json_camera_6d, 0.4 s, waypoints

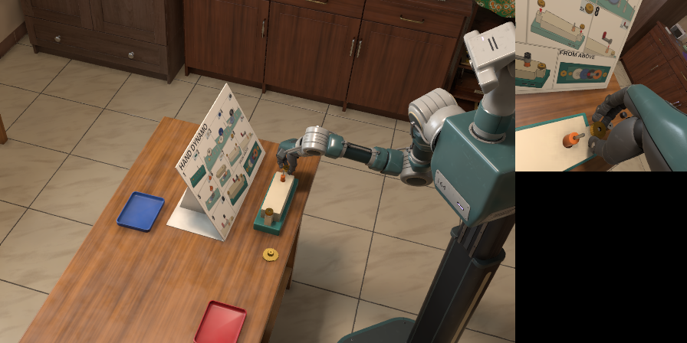R 94 -12 2005, -6 71 70, -48 -64 60, 21, tips 15 29 124, 24 65 126, 6 65 125, -10 41 57, -22 42 51. Base. Camera 1481, 6 -71 -70
{"arm": {"position": [0.094, -0.012, 2.005], "rotation": [-0.875, 0.301, -0.379, -0.480, -0.638, 0.602], "gripper": 0.021, "thumb": [0.015, 0.029, 0.124], "index": [0.024, 0.065, 0.126], "middle": [0.006, 0.065, 0.125], "ring": [-0.010, 0.041, 0.057], "little": [-0.022, 0.042, 0.051]}, "base": [0.000, 0.000, 0.000]}

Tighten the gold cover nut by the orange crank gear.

{"arm": {"position": [0.096, -0.013, 2.005], "rotation": [-0.215, 0.673, -0.708, -0.975, -0.194, 0.112], "gripper": 0.024, "thumb": [0.015, 0.028, 0.124], "index": [0.024, 0.067, 0.126], "middle": [0.006, 0.066, 0.125], "ring": [-0.010, 0.041, 0.059], "little": [-0.021, 0.041, 0.052]}, "base": [0.000, 0.000, 0.000]}
